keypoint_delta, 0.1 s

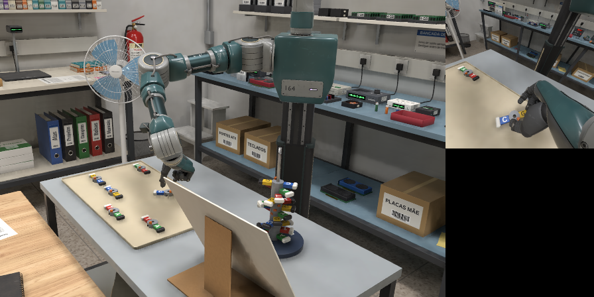R -153 555 1270, -33 91 26, 63 0 78, 23, tips 15 20 124, 15 73 125, 6 44 74, -10 40 66, -22 40 59. Base. Camera 1457, 1 33 94, 100 -2 0

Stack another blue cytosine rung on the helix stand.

R497518499504500504497499497t500503500i500497500m500500501r500500499l501500500 B500500500
